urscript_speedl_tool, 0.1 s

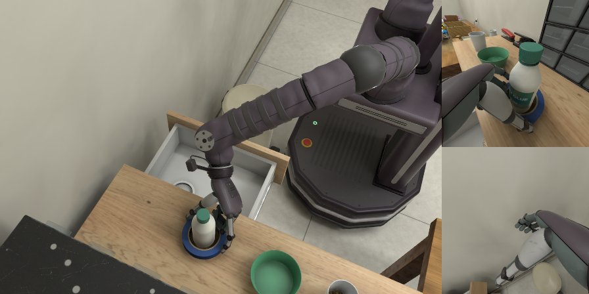R 205 727 1185, -70 49 -52, -50 19 84, 114, tips 15 -24 137, 21 109 141, 4 109 141, -13 110 136, -28 111 118. L -17 1009 377, -43 79 -44, -71 -1 70, 70, tips 15 16 140, 15 -104 141, 7 -35 77, -9 -33 68, -22 -32 61. Camera 1180, 2 85 53, 100 -2 0

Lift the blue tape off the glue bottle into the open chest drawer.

speedl(in_tool([0.000, 0.000, 0.000, 0.00, 0.00, 0.00]), a=5) # right
rq_move(0) # right
set_thumb([0.000, 0.000, 0.000]) # right
set_index([0.000, 0.000, 0.000]) # right
set_middle([0.000, 0.000, 0.000]) # right
set_ring([0.000, 0.000, 0.000]) # right
set_little([0.000, 0.000, 0.000]) # right
speedl(in_tool([0.048, -0.002, -0.076, 0.00, 0.00, 0.00]), a=5) # left
rq_move(134) # left
set_thumb([0.000, 0.000, 0.000]) # left
set_index([0.001, 0.010, -0.010]) # left
set_middle([0.000, -0.001, -0.027]) # left
set_ring([0.000, -0.011, -0.021]) # left
set_little([0.000, -0.010, -0.019]) # left
